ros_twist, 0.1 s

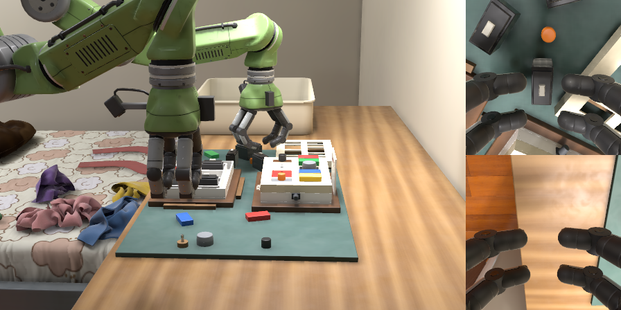R 472 -376 149, 0 0 -100, 4 100 0, 24, tips 18 -20 130, 18 20 130, -18 20 131, -18 -20 131. L 582 211 59, 0 0 -100, 88 48 0, 27, tips 18 21 131, 18 -21 130, -18 -22 130, -18 21 130. Base. Camera 588 -1186 430, -5 96 -27, 100 5 -2

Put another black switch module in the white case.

right_twist: {linear: {x: 0.000, y: 0.000, z: 0.000}, angular: {x: 0.00, y: 0.00, z: 0.00}}
right_gripper: {position: 0.024}
right_thumb: {thumb_x: 0.000, thumb_y: 0.000, thumb_z: 0.000}
right_index: {index_x: 0.000, index_y: 0.000, index_z: 0.000}
right_middle: {middle_x: 0.000, middle_y: 0.000, middle_z: 0.000}
right_ring: {ring_x: 0.000, ring_y: 0.000, ring_z: 0.000}
left_twist: {linear: {x: -0.004, y: -0.005, z: -0.028}, angular: {x: 0.00, y: 0.00, z: 0.00}}
left_gripper: {position: 0.027}
left_thumb: {thumb_x: 0.000, thumb_y: 0.000, thumb_z: 0.000}
left_index: {index_x: 0.000, index_y: 0.000, index_z: 0.000}
left_middle: {middle_x: 0.000, middle_y: 0.000, middle_z: 0.000}
left_ring: {ring_x: 0.000, ring_y: 0.000, ring_z: 0.000}
cmd_vel: {linear: {x: 0.000, y: 0.000}, angular: {z: 0.00}}
